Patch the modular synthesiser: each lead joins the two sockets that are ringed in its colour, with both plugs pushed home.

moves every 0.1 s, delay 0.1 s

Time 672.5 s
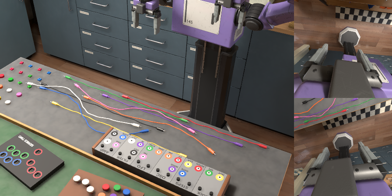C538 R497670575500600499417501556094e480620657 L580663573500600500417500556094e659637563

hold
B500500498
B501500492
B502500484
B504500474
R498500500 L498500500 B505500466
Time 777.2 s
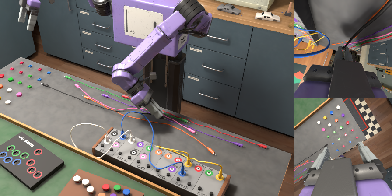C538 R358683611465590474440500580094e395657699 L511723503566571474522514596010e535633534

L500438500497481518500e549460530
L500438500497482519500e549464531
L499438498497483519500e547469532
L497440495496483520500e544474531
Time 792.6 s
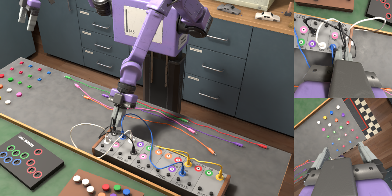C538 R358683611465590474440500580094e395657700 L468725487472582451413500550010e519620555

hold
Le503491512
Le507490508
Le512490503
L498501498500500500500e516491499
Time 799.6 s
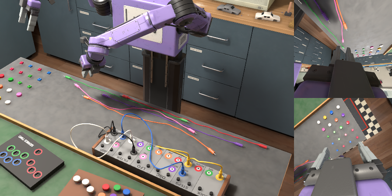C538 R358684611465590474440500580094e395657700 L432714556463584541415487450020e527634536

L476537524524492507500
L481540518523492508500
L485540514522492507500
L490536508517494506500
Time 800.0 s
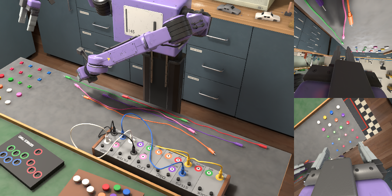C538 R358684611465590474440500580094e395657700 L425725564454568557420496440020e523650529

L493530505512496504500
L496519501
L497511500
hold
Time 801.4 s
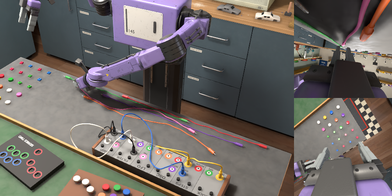C538 R358684611465590474440500580094e395657700 L416738575445557560426500432020e518668527

hold
hold
hold
L498502499500500500480
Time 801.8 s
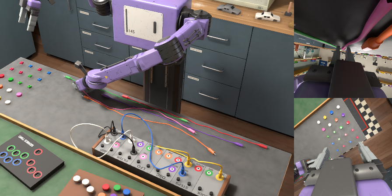C538 R358684611465590474440500580094e395657700 L415741576444557560427500432020e516670528

hold
hold
hold
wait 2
L499493498494505502500
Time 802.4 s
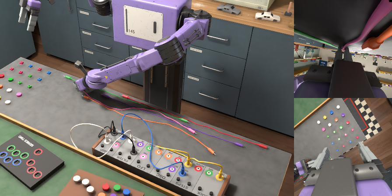C538 R358684611465590474440500580094e395657700 L415741576444557560427500432010e516670528

L499483496489510504500
L499468490484515506500
L499460481482517507500
L499456469482518507500
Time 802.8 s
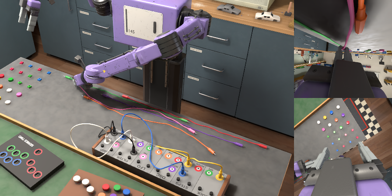C538 R358684611465590474440500580094e395657700 L415735575448562559420489441010e516665529

L499457458482518507500
L499462449482518507500e512474501
L499467443482517507500
L502471441482517507500
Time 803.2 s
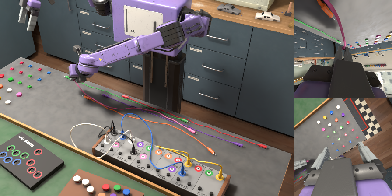C538 R358684611465590474440500580094e395657700 L416721562454570555412472462010e517655530

L507472439482517507500
L515472442482517506500
L522472445482517506500
L530472449482518506500
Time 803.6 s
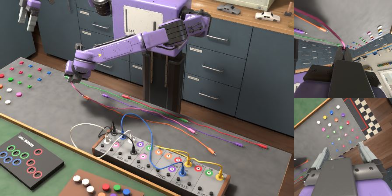C538 R358684611465590474440500580094e395657700 L419712544458577549409460486010e520653529

L537472452482518507500e540475492
L543472457482518507500e548474492
L547473461482517507500e554474493
L550473465482517506500e558475496
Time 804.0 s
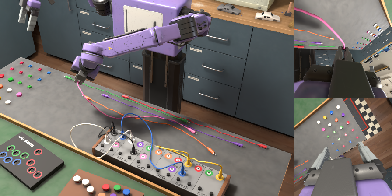C538 R358684611465590474440500580094e395657700 L431703529461583540413453512010e529648527

L552475467482518506500
L553475467482518506500
L553477466482518506500
L552478462482517506500
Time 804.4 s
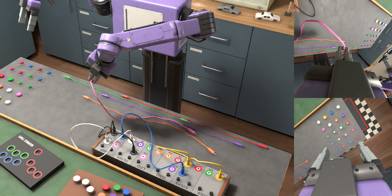C538 R358684611465590474440500580094e395657700 L448694519461587530421452538010e545643525

L550480459482517506500e555496504
L546483453482518507500
L541487448482518507500
L534497443482518507500
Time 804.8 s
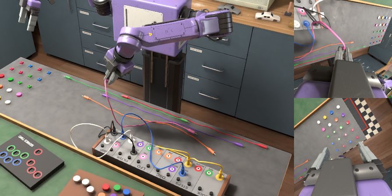C538 R358684611465590474440500580094e395657700 L464687506459589520435456562010e560642526

L526509441482517506500
L517526444482517506500
L509541449482517506500e518525495
L503553456482517507500e517529494
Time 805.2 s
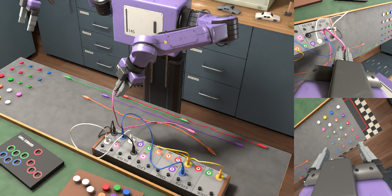C538 R358684611465590474440500580094e395657700 L473690488456589511452466581010e566647524

L499560462482517507500e517531495
L495562468481517507500e516530496
L494561473481517507500
L492555478481517508500
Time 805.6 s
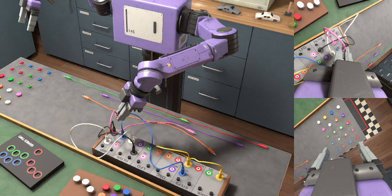C538 R358684611465590474440500580094e395657700 L473708477450587502471481594010e567658521

L493547482482516507500
L494536487486513506500
L495525491491508504500
L497516494
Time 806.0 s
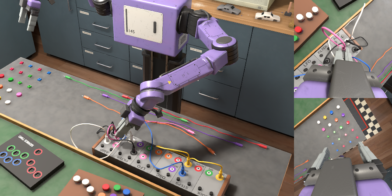C538 R358684611465590474440500580094e395657700 L472722472444583496488497599010e567666520

hold
hold
hold
hold
L499504497500501500500
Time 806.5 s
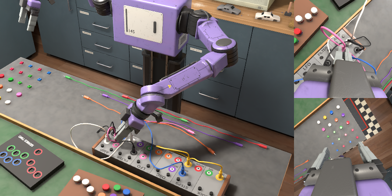C538 R358684611465590474440500580094e395657700 L471724471443582495490500600010e567668520

L499506497
L495507499
L490505502
L487503504
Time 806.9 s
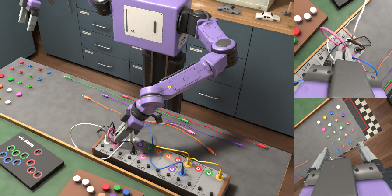C538 R358684611465590474440500580094e395657700 L471726471443582495491500600010e567669520

L487502504
L490502502
L495502499
L502501495
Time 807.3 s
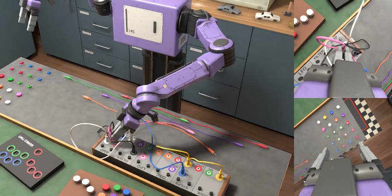C538 R358684611465590474440500580094e395657700 L467726473443582495491500600010e565669519

L508500492
L511500491
L510500491e519499504
hold
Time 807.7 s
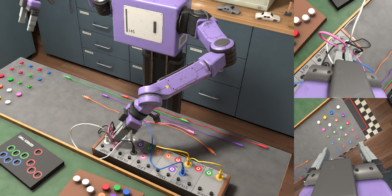C538 R358684611465590474440500580094e395657700 L470725472443582495491500600010e566668520

hold
L501502496
hold
hold
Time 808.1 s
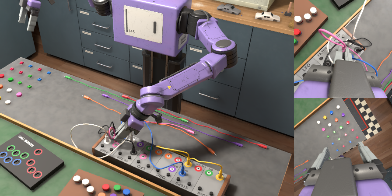C538 R358684611465590474440500580094e395657700 L471725471443582495491500600010e567670520

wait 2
L499502496500499499500
L500504496
L500505496
L500507497
L499508497
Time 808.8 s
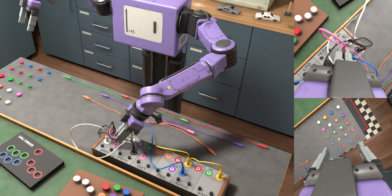C538 R358684611465590474440500580094e395657700 L471726471443582494490500600010e567669520

L499509497
L499509497
L500510497
L500510497
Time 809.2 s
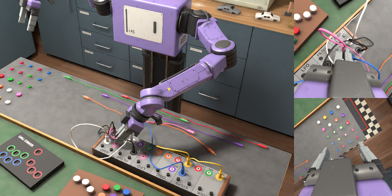C538 R358684611465590474440500580094e395657700 L471728471443582494490500600010e567670520

L500511497
L501511498
L501513498
L501514498
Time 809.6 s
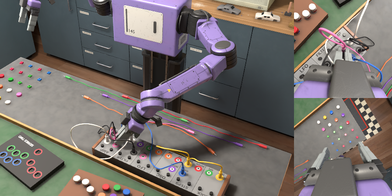C538 R358684611465590474440500580094e395657700 L471729471442581494490500599010e567671520

L501514498
L502515498
L502518498
L502520499
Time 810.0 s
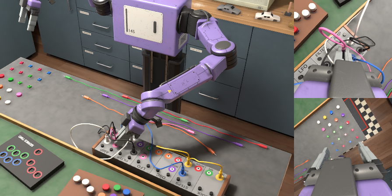C538 R358684611465590474440500580094e395657700 L471730471442581493490501599010e567671520

L502522499501501497500
L502525499
L503527499
L503530499
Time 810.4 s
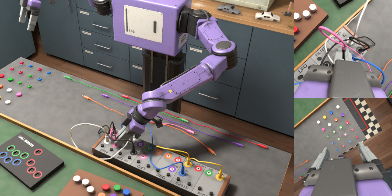C538 R358684612465590473440500580094e395657700 L471730471440580492490502599010e568672520

R499502494 L499505494501500500500
R499502493
hold
hold
